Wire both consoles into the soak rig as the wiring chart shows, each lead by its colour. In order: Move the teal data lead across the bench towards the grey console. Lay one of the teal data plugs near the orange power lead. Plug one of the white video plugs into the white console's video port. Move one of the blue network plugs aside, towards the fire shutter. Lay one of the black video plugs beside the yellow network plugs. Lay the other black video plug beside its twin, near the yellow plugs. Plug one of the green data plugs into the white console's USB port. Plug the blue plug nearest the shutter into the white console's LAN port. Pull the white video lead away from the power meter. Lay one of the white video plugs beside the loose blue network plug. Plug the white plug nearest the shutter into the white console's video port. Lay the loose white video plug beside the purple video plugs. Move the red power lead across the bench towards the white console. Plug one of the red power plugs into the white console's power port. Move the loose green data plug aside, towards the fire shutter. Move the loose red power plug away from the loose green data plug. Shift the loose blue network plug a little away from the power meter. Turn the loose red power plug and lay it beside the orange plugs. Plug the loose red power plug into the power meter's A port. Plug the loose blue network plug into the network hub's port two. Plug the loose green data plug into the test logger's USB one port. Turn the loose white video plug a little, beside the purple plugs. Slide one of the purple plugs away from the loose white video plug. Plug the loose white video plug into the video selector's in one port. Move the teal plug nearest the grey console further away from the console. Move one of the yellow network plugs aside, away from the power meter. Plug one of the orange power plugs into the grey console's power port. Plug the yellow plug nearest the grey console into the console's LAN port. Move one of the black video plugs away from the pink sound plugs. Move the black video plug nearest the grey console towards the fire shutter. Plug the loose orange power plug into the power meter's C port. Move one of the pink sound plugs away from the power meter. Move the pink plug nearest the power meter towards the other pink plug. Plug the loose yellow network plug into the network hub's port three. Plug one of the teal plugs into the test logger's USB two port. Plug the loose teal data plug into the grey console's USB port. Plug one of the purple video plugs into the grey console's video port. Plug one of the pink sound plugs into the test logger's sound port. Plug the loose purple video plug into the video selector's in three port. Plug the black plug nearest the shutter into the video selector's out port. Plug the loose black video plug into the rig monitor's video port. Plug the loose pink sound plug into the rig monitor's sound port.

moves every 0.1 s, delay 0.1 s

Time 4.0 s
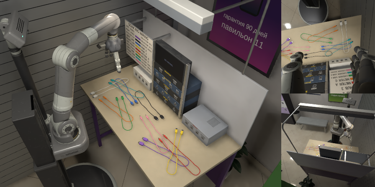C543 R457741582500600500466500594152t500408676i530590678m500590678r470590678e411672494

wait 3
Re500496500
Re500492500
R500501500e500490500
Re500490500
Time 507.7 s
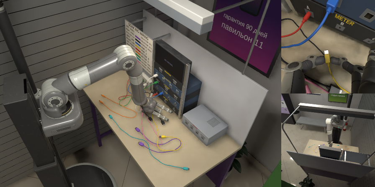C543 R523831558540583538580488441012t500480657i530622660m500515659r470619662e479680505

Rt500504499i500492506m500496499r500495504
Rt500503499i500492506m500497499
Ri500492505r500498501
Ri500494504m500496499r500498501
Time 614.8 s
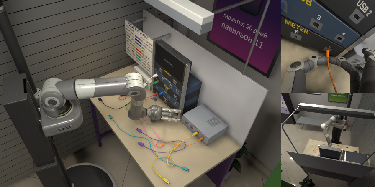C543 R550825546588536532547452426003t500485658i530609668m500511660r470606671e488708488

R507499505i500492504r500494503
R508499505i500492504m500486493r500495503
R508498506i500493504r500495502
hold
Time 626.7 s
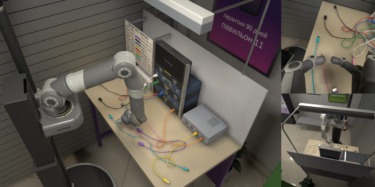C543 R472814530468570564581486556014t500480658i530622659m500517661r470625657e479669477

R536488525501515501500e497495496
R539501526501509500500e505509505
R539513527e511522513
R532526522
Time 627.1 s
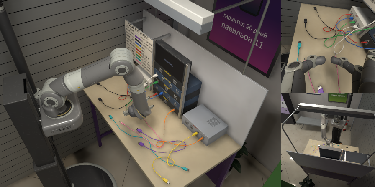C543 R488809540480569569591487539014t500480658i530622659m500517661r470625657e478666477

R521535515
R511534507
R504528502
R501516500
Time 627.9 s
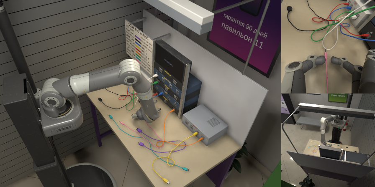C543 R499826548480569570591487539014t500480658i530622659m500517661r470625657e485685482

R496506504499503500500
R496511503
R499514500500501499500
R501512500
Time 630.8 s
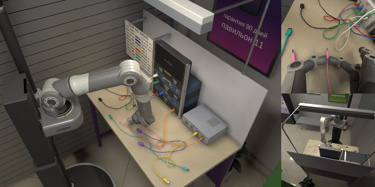C543 R489828540475570567588486546002t500485658i530602673m500510661r470606671e485684479

R491510501500498500500t500506497i500496502m500491495e502508501
Rt500506496i500497501m500490494r500496502
Rt500507496i500497501m500489494r500492504
Rm500488493r500492505
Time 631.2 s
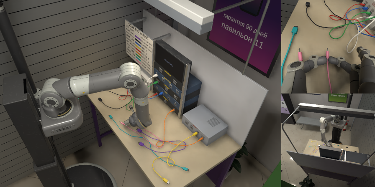C543 R485831538475570567586484548002t500485658i530596676m500510661r470609669e486686478

hold
R500500500500500500500
hold
hold
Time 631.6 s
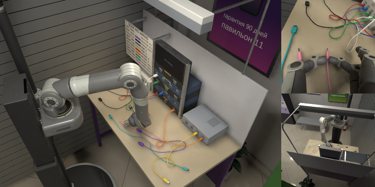C543 R485831538477570568586482548002t500485658i530595676m500510661r470607671e486686477

hold
R500500500500500500500
hold
hold
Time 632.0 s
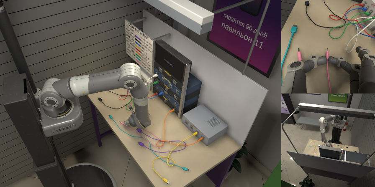C543 R485830538477570568586482548002t500485658i530595676m500510661r470605672e486686476

hold
Rt500505497m500492495r500497501
Rt500502499m500497499r500499500
Rt500499500m500501500r500501500
Rt500497500m500503500r500499501
Rt500496500m500504500r500499501
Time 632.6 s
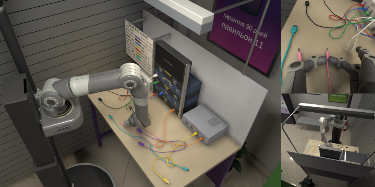C543 R485831538477570568586482548002t500484658i530595676m500510661r470606671e486686476

Rt500495500i500502499m500506500r500501499
Rt500498500i500515492m500505500r500509494
Rt500499500i500520489r500510493
Ri500520488r500513490
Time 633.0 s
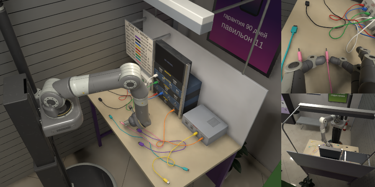C543 R485831538477570568586482548012t500480658i530599674m500516661r470609670e486686477

Ri500515489m500501499r500510491
Ri500510492r500509492
R499501501499500502500r500508493
R498502501499499504500i500505496r500508493
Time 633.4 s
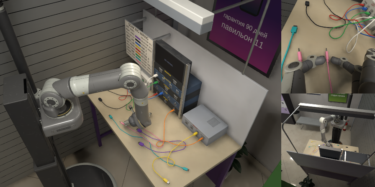C543 R485831538477570568586483548014t500480658i530620661m500517660r470618663e486686477

R498498501499499503500r500505496
R499492501
R500486500i500502498
R501483500
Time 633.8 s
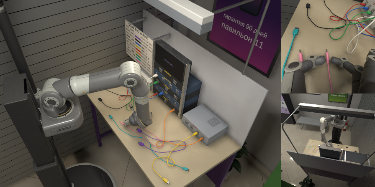C543 R484829538473570567586487549014t500480658i530623659m500518660r470624657e485685479

R500489501
Ri500503497
hold
hold
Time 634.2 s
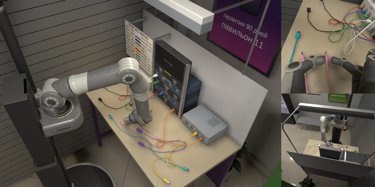C543 R484825539473570567586487548014t500480658i530622659m500518660r470625657e484680479

R503488495500501500500t500498500m500502500
R506476491500502500500
R508474486500508500500
R508479483500515500500
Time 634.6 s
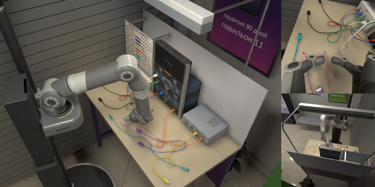C543 R486818536476570567588486546017t500479658i530622659m500519660r470625657e482676478

R509484482501518500500
R509487483501518500500
R510489482500518500500
R511489480500518500500
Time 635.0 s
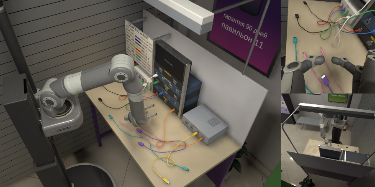C543 R491811528495570571597486520018t500478658i530622659m500520660r470625657e478667467

R512489478501518500500
R514489475501519500500
R514490475500518500500
R514490476500518500500
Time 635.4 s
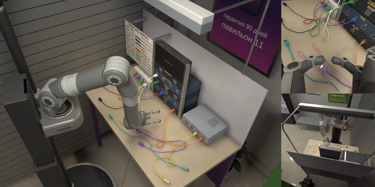C543 R497806518515570570599487492018t500478658i530622659m500520660r470625657e473662456

R514491476500518500500
R514492475500518500500
R513493476500519500500
R511494478500519499500
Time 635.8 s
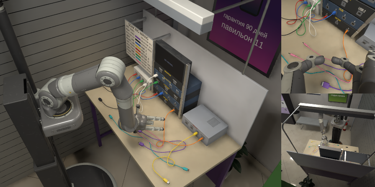C543 R504803507534570563593487465018t500478658i530622659m500520660r470625657e468658449

R511494479500518499500
R511495479500518500500
R510496479500519500500
R510497480500519499500
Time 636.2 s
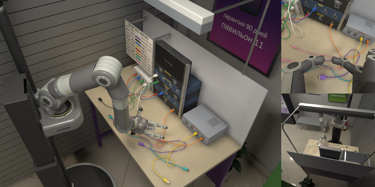C543 R509800497550570551579487440018t500478658i530622659m500520660r470625657e465655446

R509497481500518499500
R509498481500518500500
R508499481500519500500
R508500482499519500500
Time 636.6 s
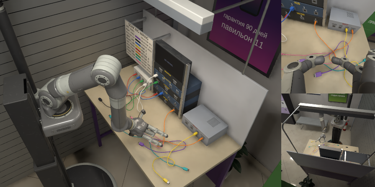C543 R513799488563569535559488420018t500478658i530622659m500520660r470625657e464654446

R507500482499518500500
R507501481500518500500
R507502479500519499500
R508503479499519499500e507504512
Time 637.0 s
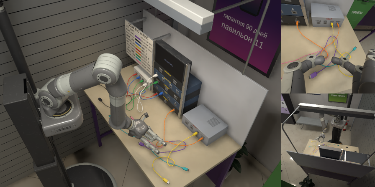C543 R517799478570570516534488407018t500478658i530622659m500520660r470625657e465654449

R508504479499519500500e507503513
R508504478499519500500e506504510
R508505476500519500500e506505509
R508505474500518500500
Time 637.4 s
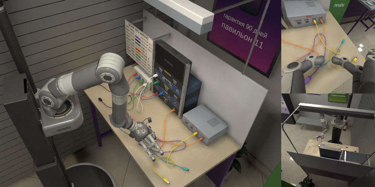C543 R520801468572570495506487401018t500478658i530622659m500520660r470625657e468656452

R509506474499518500500
R508508474499519500500
R508508473499519500500
R509508471499519500500
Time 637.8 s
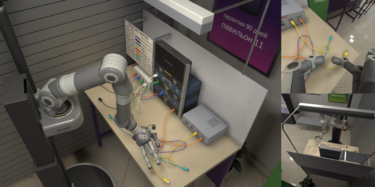C543 R523804455567570475478487403018t500478658i530622659m500520660r470625657e471658455

R509509471500519500500
R508510471500519500500
R507511474499518500500
R507511476499518500500
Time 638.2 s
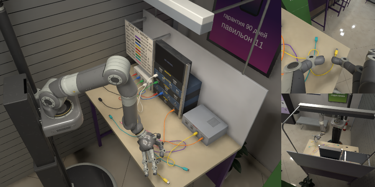C543 R526809442558570457451487414018t500478658i530622659m500520660r470625657e474662457

R507512477500519500500
R507514479500518500500e510517504
R507520478499515500500e511522498
R507526477499511501500e512528495
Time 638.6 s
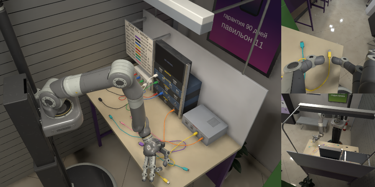C543 R529815431544570443430487430018t500478658i530622659m500520660r470625657e478669460

R504528482500506500500e510527495
R502524490e508523496
R500513497
hold
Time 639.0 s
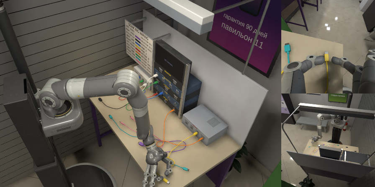C543 R531826425539570440424487436018t500478658i530622659m500520660r470625657e482681458

R500500501
hold
R500501500
R500505500500501501500
R499510501500503501500
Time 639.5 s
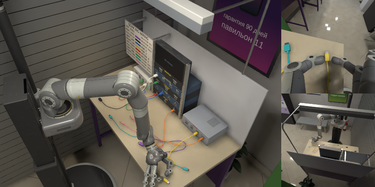C543 R531826425539570440424487436018t500478658i530622659m500520660r470625657e483682458

R499512502
R499511501
R499508500
R500505500
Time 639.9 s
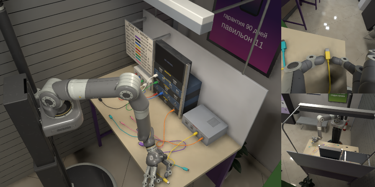C543 R530831425537570439423486438018t500478658i530622659m500520660r470625657e484686459

R500503500
hold
hold
Rt500505501i500502498m500495500
R499501500
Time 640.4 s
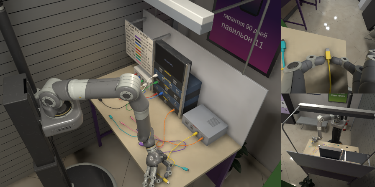C543 R531832425538570439423487438017t500479657i530622659m500520660r470625657e485687459

Rm500495500
Rt500499501i500503497m500499500
Rt500499499i500502498m500497498r500498501
Rt500501498i500498501m500496497r500494505
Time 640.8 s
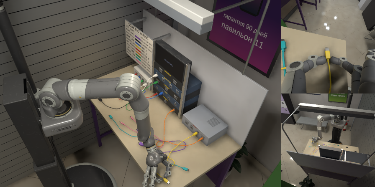C543 R530832425537570439423487438010t500482658i530621660m500516660r470624657e485687459

Rt500501499i500496503m500496498r500493506
R500497500t500502500m500496499r500492506
R501491501499500500500t500503499i500501499r500492506
R506482504498500499500t500504499i500501499m500495498r500492506
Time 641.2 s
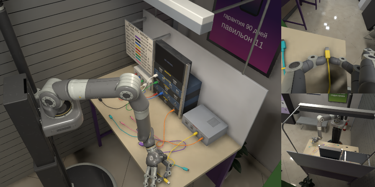C543 R530831425537570439423487438008t500482657i530613667m500514659r470616664e485687459

R510474507496500497500t500503499i500499500m500496498r500492505e497485510
R513468509492500493500i500499501m500495498r500492505e498487517
R514466510488500491500t500504499r500493504
R515464512487500490500t500504498i500501499m500494497r500492504
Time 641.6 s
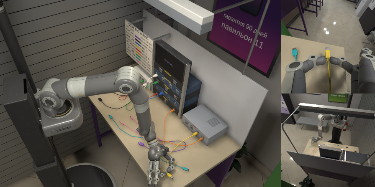C543 R535819428542561433422487439008t500482658i530608670m500514660r470606671e483681464

R516463513488500490500t500505497m500493496r500493504
R517459514492500493500i500499500m500491496r500493503e495485520
R518455515495500497500t500506497m500490495r500495502e490474511
R518453517498499499500t500507496m500489494e486468508
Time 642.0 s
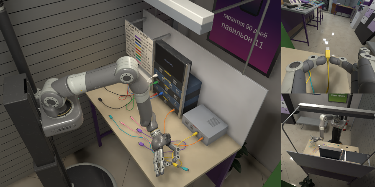C543 R543801434549546426421487440008t500483658i530604673m500514660r470597675e482676475

R518454521499496499500i500505497r500498501e483467506
R516455524500493499500m500490495e481467504
R513458528500490500500t500506497m500491496e480467503
R507467535500487500500t500504498m500495498e481471505
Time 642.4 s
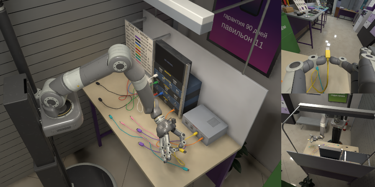C543 R550781444555545430426487434008t500483658i530607671m500514660r470595676e475661478

R499479541500484499500m500494497r500501500e484478506
R491494546500483499500t500505497m500493496e490487508
R485507546500482500500t500504498m500494497e496496509
R484513545501481500500t500505497m500493496r500499500e500501508
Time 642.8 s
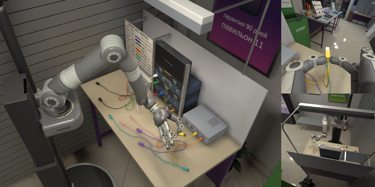C543 R549774463570545445444488418008t500483658i530608670m500514660r470596676e468651480

R484512542501481499500m500491495e502503505
R485511539501481499500t500506497m500490495
R486511537501481500500t500507496m500489494
R487510535501481500500t500508496m500488494
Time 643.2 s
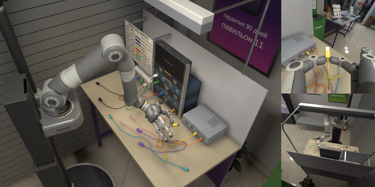C543 R542779482583545468470489405007t500483658i530608670m500514660r470594676e469652483

R487510535501481500500
R486511536501481500500
R486512538501481500500m500488493
R485512542501481500500
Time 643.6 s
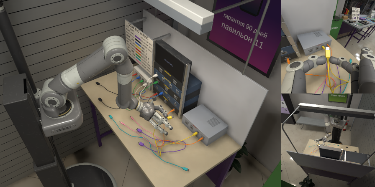C543 R536784499589545494498490401007t500483658i530608670m500514660r470594676e471655484

R485513544501481500500
R486514545501482501500
R489515547500483502500
R495517547499484505500
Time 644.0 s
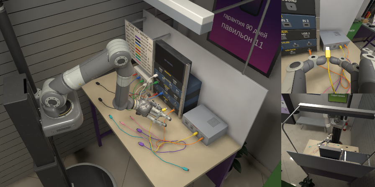C543 R530790519587546518525491404007t500483658i530608670m500514660r470594676e474660486

R500519546497486510500
R506521546495490512500
R510521546494495513500
R512521544494498513500
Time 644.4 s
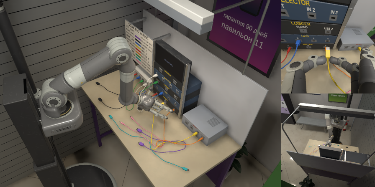C543 R531799540575559530543490410007t500483658i530608670m500514660r470594676e474662495

R512520540495499511500
R511517531497500507500
R509513523498500504500
R505506513
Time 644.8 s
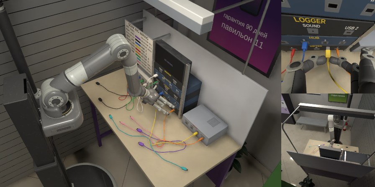C543 R536808556566570527545491411007t500483658i530608670m500514660r470594676e472666508

hold
R500499499t500506496m500490494
Rt500504497i500499500m500493496r500499500
Ri500500499m500494497r500501500
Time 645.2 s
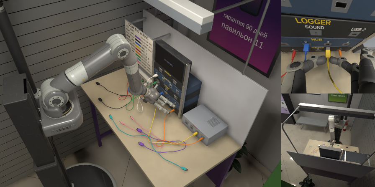C543 R536809558566571526546491411007t500483658i530608670m500514660r470594676e472668510

Rt500504498i500501499r500502499
R500500499501498502500i500496502
R502499499503495507500i500493504
R504498499503495507500t500504497i500494503
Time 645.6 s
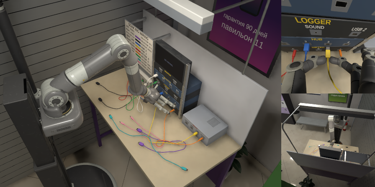C543 R536809559563572529548493412007t500483658i530605671m500514660r470596675e472668509

R504498500t500505497i500495502m500492496r500499501
R503500502i500496502m500493496
R503500503500500501500t500504498i500495502m500494497
R504500502
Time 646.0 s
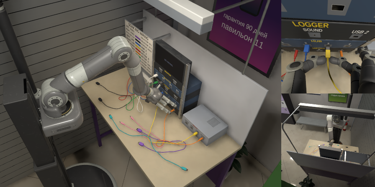C543 R538809559559574532551497414007t500483658i530598675m500514660r470595676e474667504

R503499501
R501500501
hold
hold
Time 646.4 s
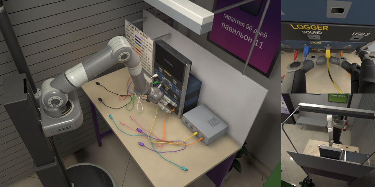C543 R539809560558575532551497414007t500483658i530595676m500514660r470595676e474667504

hold
R500501499504499494500t500505497m500493496r500501499
R500502499508499488500m500491495
R500502499510500486500t500506496m500490494
